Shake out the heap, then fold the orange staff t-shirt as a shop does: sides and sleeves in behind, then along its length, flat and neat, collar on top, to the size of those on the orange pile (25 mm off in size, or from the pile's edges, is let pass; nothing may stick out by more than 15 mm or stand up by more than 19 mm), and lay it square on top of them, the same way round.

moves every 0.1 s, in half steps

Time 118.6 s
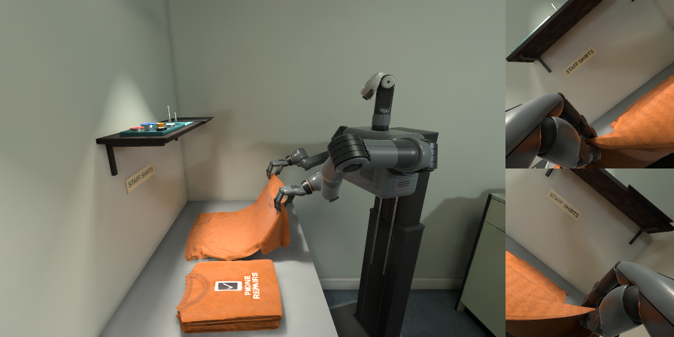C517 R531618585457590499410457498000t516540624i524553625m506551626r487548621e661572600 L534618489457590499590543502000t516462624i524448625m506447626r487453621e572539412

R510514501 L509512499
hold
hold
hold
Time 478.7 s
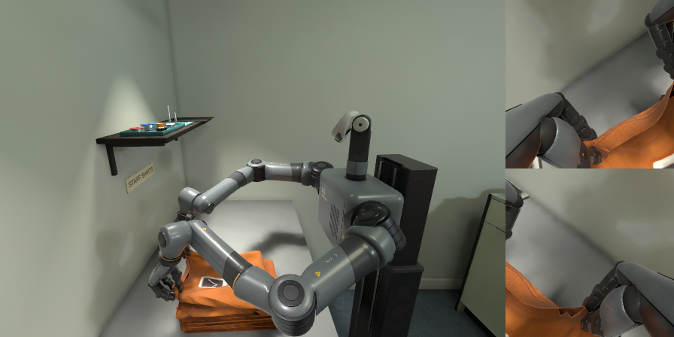C517 R437645444536593493407536495000t514538624i524549625m506552624r487547621e509583513 L441645400535593509594465499000t516465624i524450625m506449625r487452621e525603346

R487508501500498488500 L487510498500502488500
R488514500500498488500 L488514500500502488500
R490518499500498488500 L490518499500500488500
R491524501502500487500 L491522501500500488500
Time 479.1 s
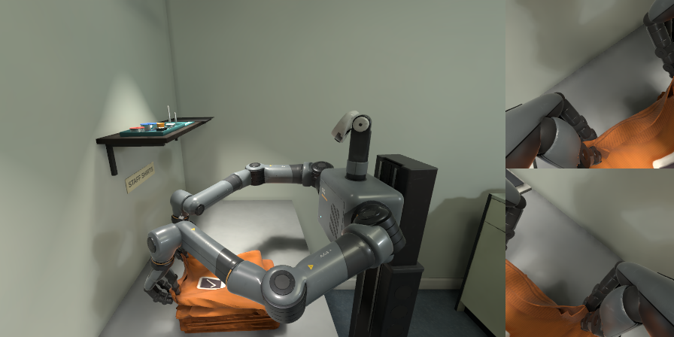C517 R435648444545589493411544493000t514538624i524549625m506552624r487547621e508585506 L439648400544589509590456499000t516465624i524450625m506449625r487452621e521602352

R491526501502500487500 L490524499500502488500
R493526500501498490500t507531487 L493526500500502488500
R496526500499498491500 L496524500499500491500
R498520501500500493500 L498520501499500494500
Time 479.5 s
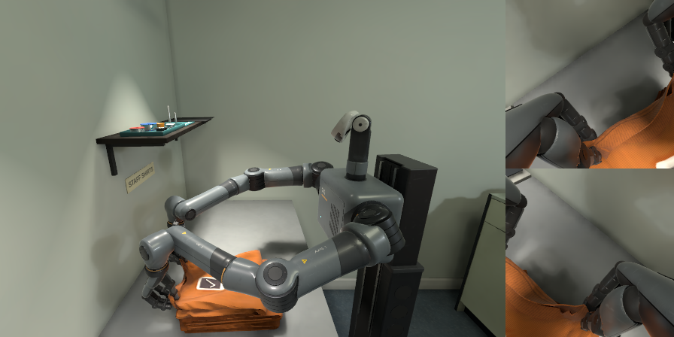C517 R434654444552585494415552493000t514539624i524550625m506552624r487547621e507588498 L438654400551586509586449498000t516465624i524450625m506449625r487452621e519602359

R500514500500500496500 L500514500500500496500
R500508500 L500506500
hold
L500500500
